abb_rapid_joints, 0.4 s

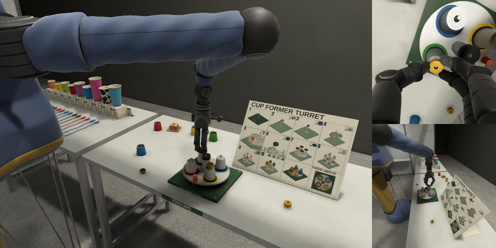R joints 97 56 -118 110 -68 -4 -58, 669 -390 124, -1 -1 -100, -94 -34 1, 17, tips 0 -19 176, 15 20 178, -15 20 178. Torso joints 840. Base. Camera -248 -944 710, 75 53 -40, 57 -82 -2
MoveAbsJ [97.0,56.0,-118.1,110.2,-68.4,-4.0,-57.6], vmax, fine, tool0;
g_MoveTo 16.8;
Set_thumb [0.0,-19.2,176.2];
Set_index [15.2,20.1,178.3];
Set_middle [-15.2,20.2,177.7];
Set_torso [840.0];
Set_base [0.0,0.0,0.0];

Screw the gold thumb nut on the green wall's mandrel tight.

MoveAbsJ [94.3,57.0,-114.4,110.0,-70.0,-5.3,-13.0], vmax, fine, tool0;
g_MoveTo 2.2;
Set_thumb [0.0,-8.5,172.1];
Set_index [15.2,10.7,175.1];
Set_middle [-15.2,11.4,174.7];
Set_torso [841.8];
